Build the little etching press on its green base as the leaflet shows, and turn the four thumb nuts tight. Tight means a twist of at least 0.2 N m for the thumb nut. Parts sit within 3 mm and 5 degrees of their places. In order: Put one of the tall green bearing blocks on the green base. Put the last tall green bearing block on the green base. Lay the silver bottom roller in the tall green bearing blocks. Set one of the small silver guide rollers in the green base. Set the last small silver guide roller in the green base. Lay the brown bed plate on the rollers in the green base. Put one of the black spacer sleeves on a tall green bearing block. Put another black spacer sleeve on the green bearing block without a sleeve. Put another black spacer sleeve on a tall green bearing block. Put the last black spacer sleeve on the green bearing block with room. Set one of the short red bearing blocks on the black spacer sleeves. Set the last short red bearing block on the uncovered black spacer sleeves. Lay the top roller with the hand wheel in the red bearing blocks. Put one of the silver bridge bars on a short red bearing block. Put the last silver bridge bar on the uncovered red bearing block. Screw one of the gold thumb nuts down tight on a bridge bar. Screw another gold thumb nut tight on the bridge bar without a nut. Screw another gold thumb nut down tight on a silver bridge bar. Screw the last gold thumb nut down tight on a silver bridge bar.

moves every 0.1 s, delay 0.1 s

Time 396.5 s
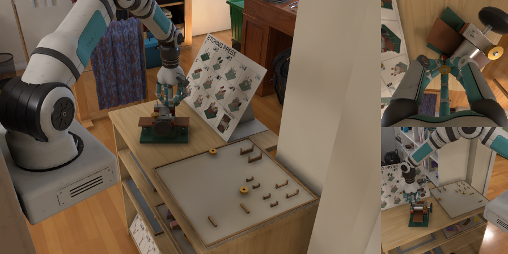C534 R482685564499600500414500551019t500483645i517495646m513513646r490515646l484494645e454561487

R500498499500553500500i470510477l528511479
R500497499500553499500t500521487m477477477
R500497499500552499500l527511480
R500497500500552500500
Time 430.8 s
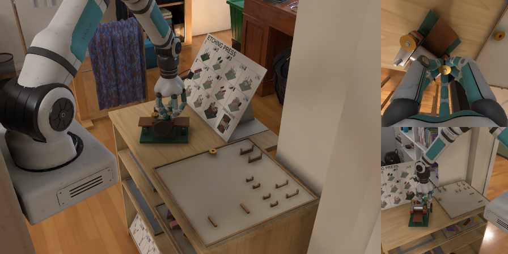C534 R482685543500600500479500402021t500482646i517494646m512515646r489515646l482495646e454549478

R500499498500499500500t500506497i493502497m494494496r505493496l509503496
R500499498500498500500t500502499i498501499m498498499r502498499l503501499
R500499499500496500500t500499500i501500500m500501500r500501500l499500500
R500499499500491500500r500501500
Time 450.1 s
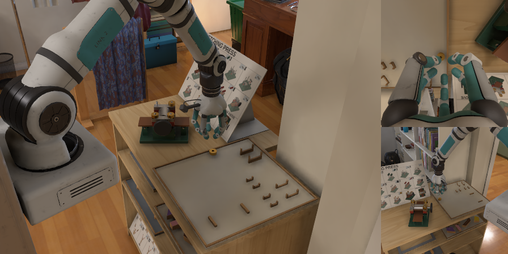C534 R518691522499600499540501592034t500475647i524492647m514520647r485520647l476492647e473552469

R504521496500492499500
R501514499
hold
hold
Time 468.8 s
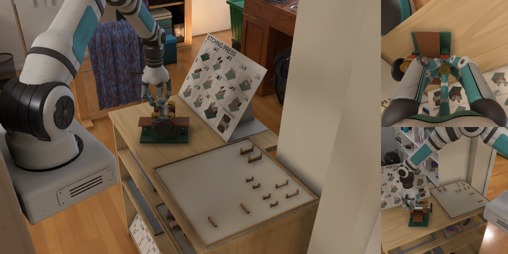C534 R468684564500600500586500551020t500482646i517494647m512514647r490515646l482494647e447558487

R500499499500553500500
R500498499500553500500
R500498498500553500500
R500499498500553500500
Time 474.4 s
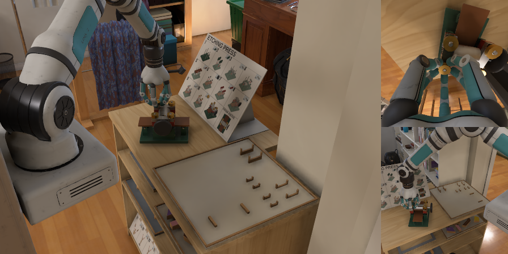C534 R468684564500600500419500441023t500482647i519494647m513516647r488516647l481494647e447557487

R500499498500553500500t500503498i497501498m496497497r502497498l505501497
R499499499500553500500t500507496i493502496m494493495r505493495l511503495
R499499499500553500500t500510495i490504494m491489493r507489493l514504493
R500499499500553500500i490504494r507489493
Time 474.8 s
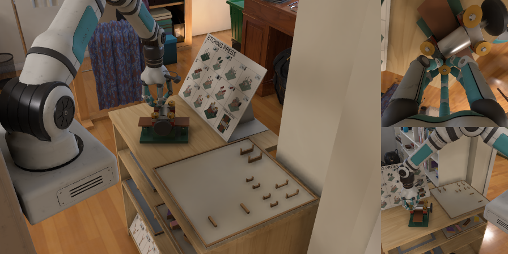C534 R468684564500600500400500505022t500482647i517494646m512515647r489516647l482494647e447558487

R500499499500552500500r506489494
R500498499500552500500i490504494m490491493
R500498499500553500500l512505494
R500498499500553500500
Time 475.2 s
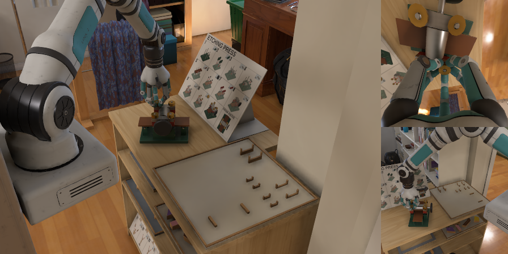C534 R468685564500600499440501580021t500483646i517494646m512515646r489515646l483494647e447558487

R500498499501553500500
R500498500501553500500
R500498500500553500500
R501498500500553500500
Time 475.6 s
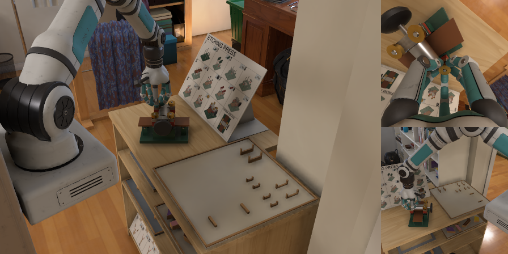C534 R468685564500600500504500600021t500483646i517494646m512515646r489515646l483494647e447558487

R501498499500553500500
R501498499500553500500
R501499499500553500500
R501498499501553500500
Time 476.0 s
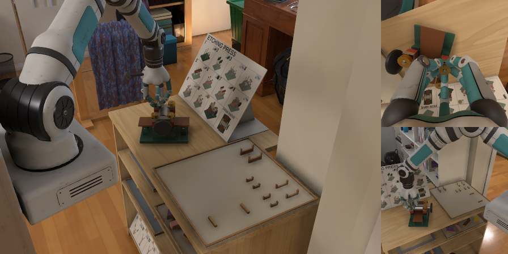C534 R468685564500600499573501568021t500483646i517494646m512515646r489515646l483494647e447558487

R501498499501553500500
R501499499500553500500l512506494
R501498499500553500500
R501498498500552499500
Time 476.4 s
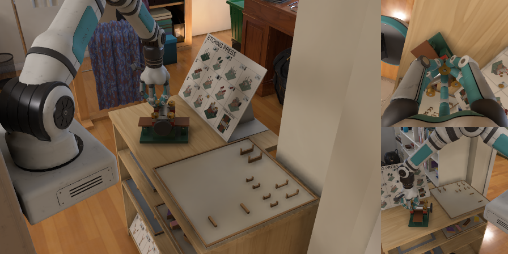C534 R468685564499600500599501487021t500483646i517494646m512515646r489515646l482494647e447558487

R501499498500552499500
R501499498500553500500i490503495l512507493
R501498498500553500500
R501499498500553500500
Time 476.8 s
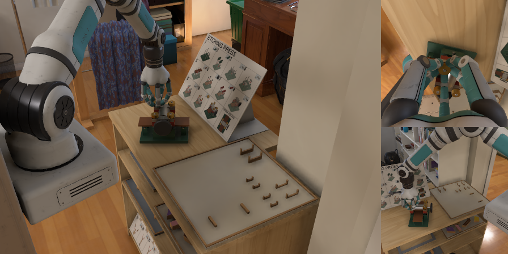C534 R468685564499600500562500422021t500483646i517494646m512515646r489515646l482494647e447558487

R501499498500553499500
R500498498500548499500
R500499498500529500500
R500499498500510500500
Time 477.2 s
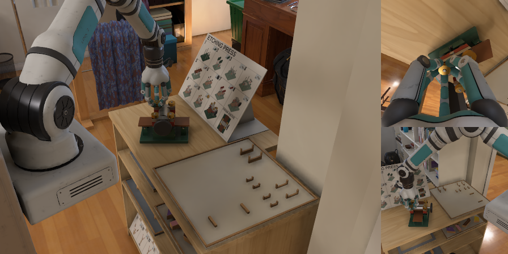C534 R468685564500600500496500400021t500483646i517494646m512515646r489515646l482495647e447558487

hold
hold
R500498498500499500500t500506497i493502497m493494496r504492496l509505495
R500498498500498500500t500502499i498501499m498498499r501498499l503501499
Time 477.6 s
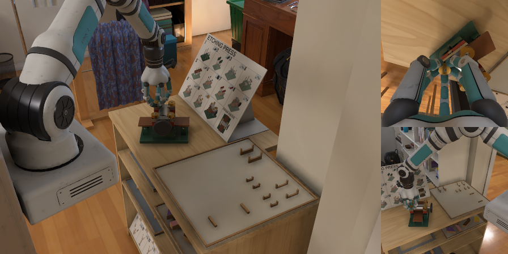C534 R468685564500600500492500400021t500483646i517494646m512515646r489515646l482495647e447558487

R500499498500496500500t500499500i501500500m500501500r500501500l499500500
R500499498500491500500r500501500
R500499498500474500500t500499500m501501500r500501500l499500500
R500499498500457500500i501499500r500501500
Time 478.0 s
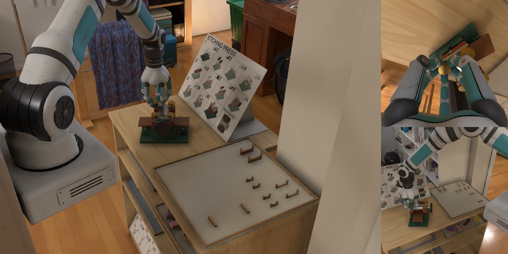C534 R468685564500600500504500400024t500481647i519494646m512516647r488517647l480493648e447558487

R500499498500449500500t500497499i503498499m502503499r498503499l497500499
R500499499501448500500t500496499i504498499m502502500r498503499l497500499
R500499499501447500500i502499500r498502500
R500498499500447500500t500498500r499500500l498499500
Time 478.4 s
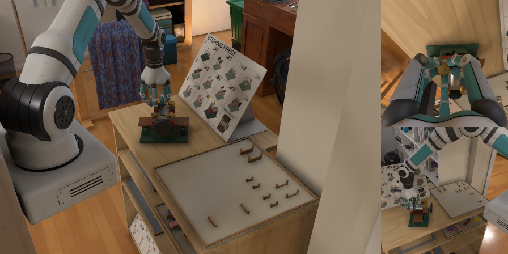C534 R468685564500600500563500422029t500478646i521493646m514518646r487519646l479493647e447558487

R500498498500447500500i500500501m500501500r500500501
R500499499500447500500i501500500
R500499499500448500500i501500500
R499499499500448500500
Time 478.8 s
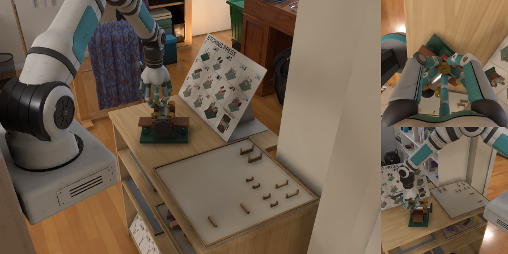C534 R469685564500600500599500490032t500476646i522492646m515518646r486519647l477493647e447558487

R499498499500447500500
R500498499500447500500
R500499499500448500500m500501500
R500499498500448500500
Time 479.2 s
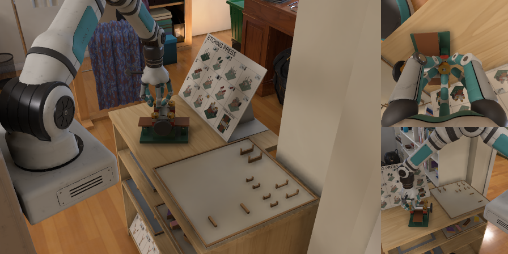C534 R468685564500600500572500569032t500476646i523492646m514519646r486519647l477493647e447558487

R500499498500447500500
R500499499500447500500
R500499499500447500500
R500499499500448500500
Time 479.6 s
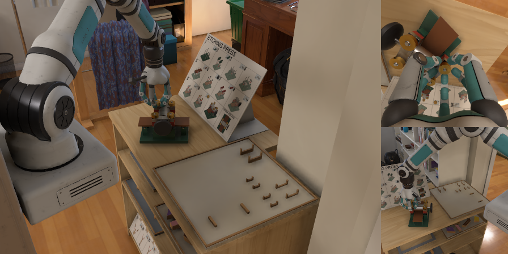C534 R468685564500600500512500599032t500476646i523492646m514520646r486519647l477492647e447558487

R500498498500448500500
R500498498500447500500
R500499499500447500500
R500499499500448500500
